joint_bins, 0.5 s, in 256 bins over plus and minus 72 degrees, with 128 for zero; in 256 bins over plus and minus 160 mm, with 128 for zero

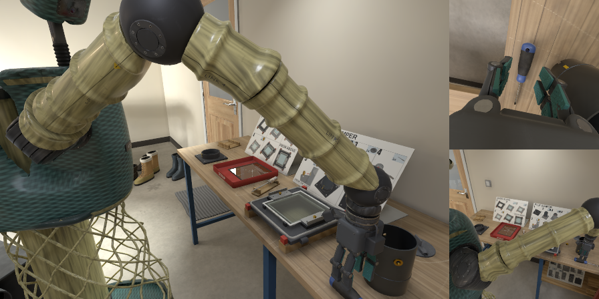R joints 124 33 13 85 -42 -47 -99, 818 -448 81, -1 0 -100, 94 34 -1, 55. Torso joints 663. Base. Camera 518 -896 568, 3 94 -33, 100 -6 -6

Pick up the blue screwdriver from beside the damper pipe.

127 129 129 127 127 128 123 125 128 128 128 128
